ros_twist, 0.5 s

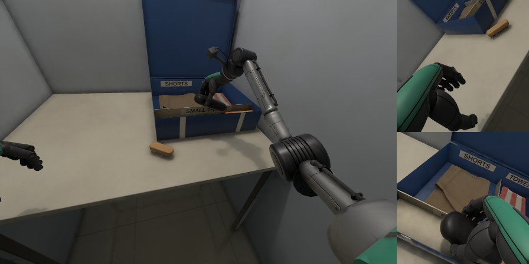R 718 -289 161, -4 33 -94, 100 -4 -6, 53, tips 15 13 124, 21 80 126, 4 81 125, -12 82 122, -27 80 109. L 492 227 133, 11 -6 -99, -82 56 -13, 62, tips 15 -8 124, 21 -85 126, 4 -86 125, -13 -86 122, -28 -88 109. Base. Head -22 24. Camera 201 -35 434, 71 -34 -61, -36 -93 10

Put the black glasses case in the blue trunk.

right_twist: {linear: {x: 0.002, y: -0.001, z: -0.050}, angular: {x: 0.00, y: 0.00, z: 0.00}}
right_gripper: {position: 0.038}
right_thumb: {thumb_x: 0.000, thumb_y: 0.000, thumb_z: 0.000}
right_index: {index_x: 0.000, index_y: 0.000, index_z: 0.000}
right_middle: {middle_x: 0.000, middle_y: 0.000, middle_z: 0.000}
right_ring: {ring_x: 0.000, ring_y: 0.000, ring_z: 0.000}
right_little: {little_x: -0.002, little_y: -0.001, little_z: 0.000}
left_twist: {linear: {x: 0.000, y: 0.000, z: 0.000}, angular: {x: 0.00, y: 0.00, z: 0.00}}
left_gripper: {position: 0.063}
left_thumb: {thumb_x: 0.000, thumb_y: 0.000, thumb_z: 0.000}
left_index: {index_x: 0.000, index_y: 0.000, index_z: 0.000}
left_middle: {middle_x: 0.000, middle_y: 0.000, middle_z: 0.000}
left_ring: {ring_x: 0.000, ring_y: 0.000, ring_z: 0.000}
left_little: {little_x: 0.000, little_y: 0.000, little_z: 0.000}
cmd_vel: {linear: {x: 0.000, y: 0.000}, angular: {z: 0.000}}
head: {pan: 0.00, tilt: 0.00}
